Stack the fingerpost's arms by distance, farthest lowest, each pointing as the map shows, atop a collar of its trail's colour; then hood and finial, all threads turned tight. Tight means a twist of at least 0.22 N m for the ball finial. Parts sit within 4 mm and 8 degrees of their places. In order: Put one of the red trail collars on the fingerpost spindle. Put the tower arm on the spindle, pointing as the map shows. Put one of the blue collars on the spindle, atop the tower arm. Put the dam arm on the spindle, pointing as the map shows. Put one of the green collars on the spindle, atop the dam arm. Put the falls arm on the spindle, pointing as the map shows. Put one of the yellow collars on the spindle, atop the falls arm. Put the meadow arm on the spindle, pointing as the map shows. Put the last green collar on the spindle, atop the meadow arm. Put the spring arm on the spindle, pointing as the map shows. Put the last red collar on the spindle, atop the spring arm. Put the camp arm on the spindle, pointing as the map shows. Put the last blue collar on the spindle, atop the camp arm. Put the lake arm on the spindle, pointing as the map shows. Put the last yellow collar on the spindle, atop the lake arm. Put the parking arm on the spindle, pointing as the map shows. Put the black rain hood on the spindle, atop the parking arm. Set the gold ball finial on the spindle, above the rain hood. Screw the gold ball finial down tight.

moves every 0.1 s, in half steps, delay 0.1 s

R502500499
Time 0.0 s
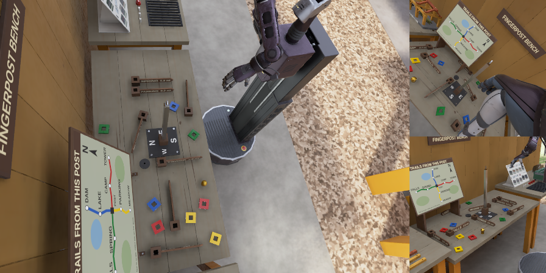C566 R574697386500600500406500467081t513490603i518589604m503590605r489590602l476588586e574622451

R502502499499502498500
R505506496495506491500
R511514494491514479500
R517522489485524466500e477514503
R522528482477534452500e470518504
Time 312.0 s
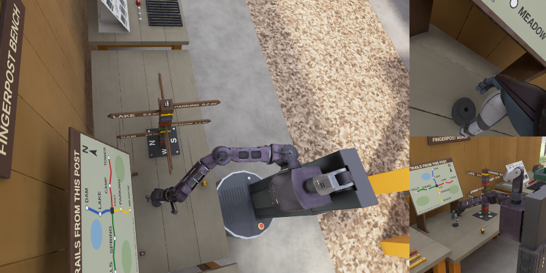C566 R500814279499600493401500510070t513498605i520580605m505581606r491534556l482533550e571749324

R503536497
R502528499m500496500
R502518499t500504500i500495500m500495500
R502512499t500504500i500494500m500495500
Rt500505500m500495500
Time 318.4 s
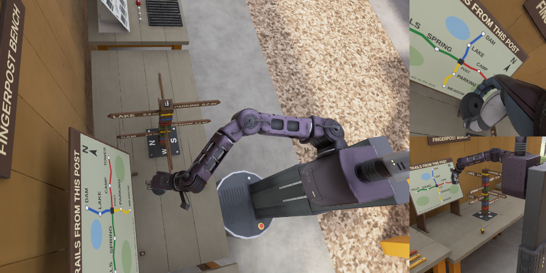C566 R501723282495600501401495513048t512507605i520567605m505567605r492535547l482535543e570665330

R503480497e499478498
R502488499
hold
hold
Rt502525497r499501500
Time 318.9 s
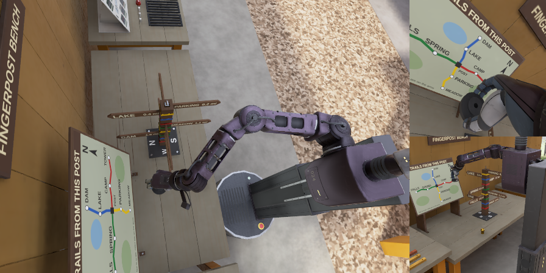C566 R501719282495600501401495513048t512507605i520567605m505567605r492535547l482535543e570661329

hold
hold
R503492507
R505488519500502500500
R505482537500504500500
R504474556499504498500
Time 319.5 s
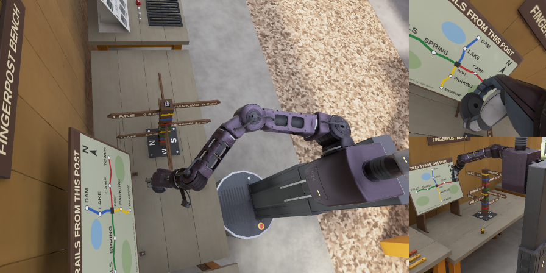C566 R501718284495600501401495513048t512506605i520567605m505567605r491536547l482535543e570660331

R505466576497506500500
R506460590497508500500e518472576
R507458597496508498500
R507456597497508497500
R506458596497508497500
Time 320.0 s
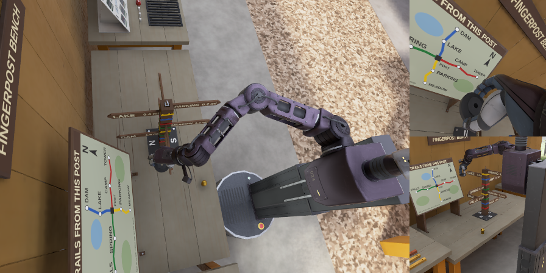C566 R502710304496600498402496519048t512506605i520567605m505567605r491536547l482535543e574655349

R504458597497508500500
R505458599497508500500e532484562
R507456600497508500500e534484558
R507460600497508497500e534488552
R505466599497508497500e532496546
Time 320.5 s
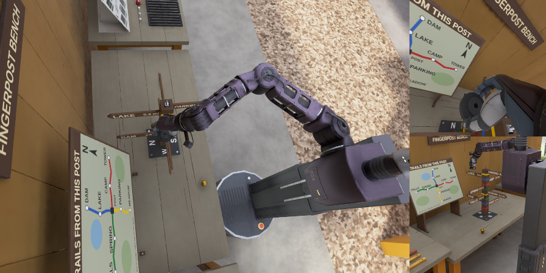C566 R502700330497600496404498526048t512506605i520567605m505567605r491536547l482535543e582651366

R505474599499508498500e531498542
R506484596497506500500e533502540
R505494586
R504502569500502500500
R503508549
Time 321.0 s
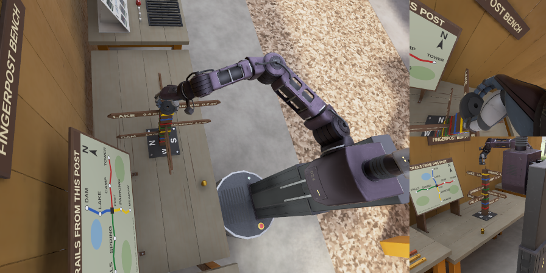C566 R503695355498600493405500532048t512506605i520567605m505567605r491536547l482535543e589651376

R503508536t503525496
R504506520
R504504512
R503500503
hold
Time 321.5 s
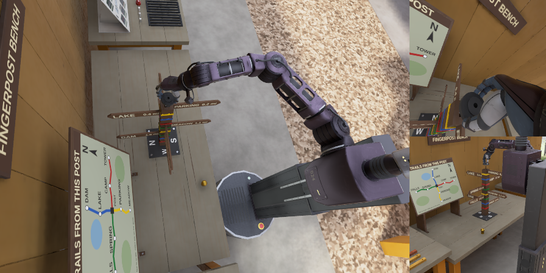C566 R503697364498600493405500532048t514507605i520568605m505567605r491536547l482535543e592652379

hold
hold
Rt500524497
hold
hold
R505496496
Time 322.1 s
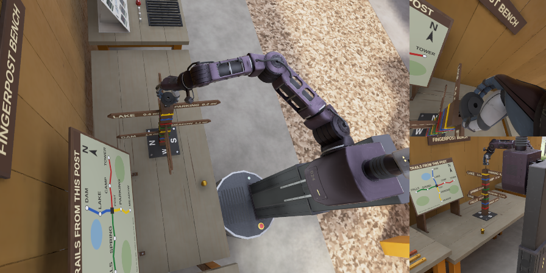C566 R503697364498600494405500532048t514507605i520568605m505567605r491536547l482535543e592653379

hold
hold
hold
R499506498
R496516498
R497518497t500525496
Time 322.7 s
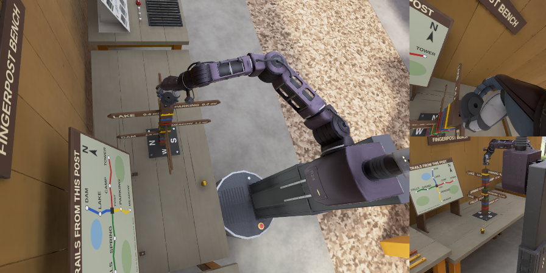C566 R503697364498600494405500532048t513506605i520567605m505567605r491536547l482535543e592653379

R502516499
R504510499
R504504499
R503500497
hold
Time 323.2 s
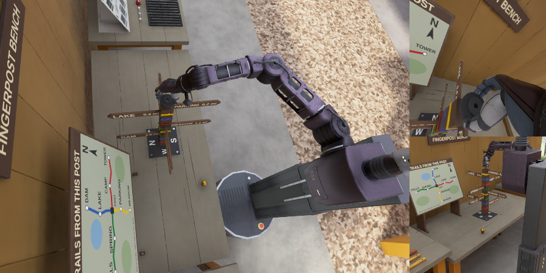C566 R502701364498600494405500532048t512506605i520567605m505567605r491536547l482535543e591654379

hold
hold
R503508497
R503518497
R503522497
R503518497t501519498i498492499m500490498
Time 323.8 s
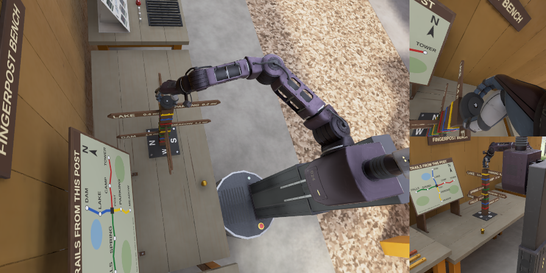C566 R502704364498600494405500532048t512506605i520567605m505567605r491536547l482535543e591655379

R503512497t500506500i499497500m500497500
R504506499t500499500i500501500m500501500
R504502499t500497500i501503500m500503500
Rt500496500i500505500m500505500
Rt500490500i500514500m500514500r500498502l500500501
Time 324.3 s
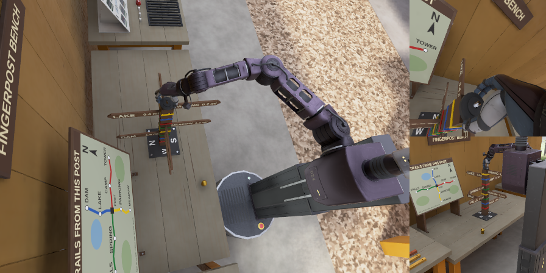C566 R502707364498600494405500532053t512504605i520570605m505569606r491536547l482535543e591656379

Rt500492500i500511500m500512500r501497503l500498504
Rt500497500i500507500m500508500r500500504l500499504
Rm500501499r500500503l500499502
R502492499r500500502l501500501
R502482499r500500502l501500501
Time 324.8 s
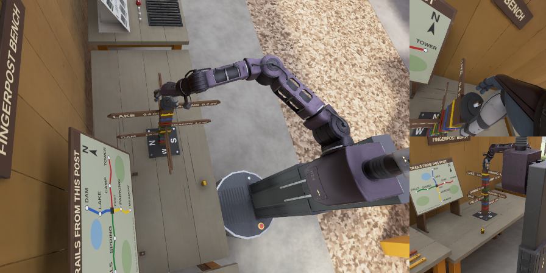C566 R502707364498600494405500532071t512497605i520581605m505581606r491535551l481533547e591657379

R503472495r500500502
R505464491l500500501
R511464478498494501500r500500502l500500501e505480503
R520470458500486503500l500500501
R528480439500478503500l500500501
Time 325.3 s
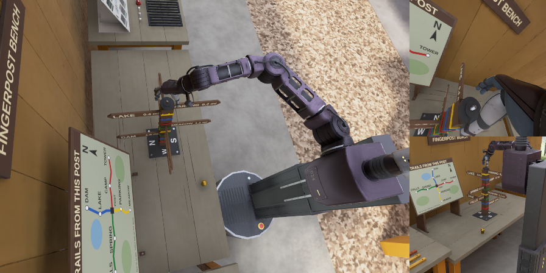C566 R503699361497600493404500529071t512498605i520581605m505580605r492534554l482533548e591654379

R534492428500474503500r500500501l500500501
R540514426501470502500t500510500i500489500m500489500l501500501
R548542425500468500500
R551568433502468499500t500510500i500490500m500495500
R553584442500470497500t500502500m500497500
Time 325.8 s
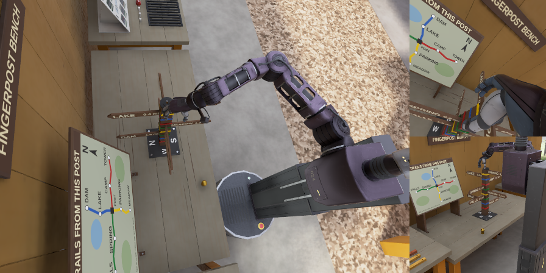C566 R513703343498600493400498505053t512506605i520572606m505571605r492534555l482533550e594654382

R549590450500472497500t500502500e505524506
R549594455500472497500
R547594459502474499500t501508499i499496499m500495499r500500499l500500499
R548596461502476499500t500501500i500498500m500498500r500499500l500499500
R548596461502476499500t501510499i500495499m500494499r500500499l500500499
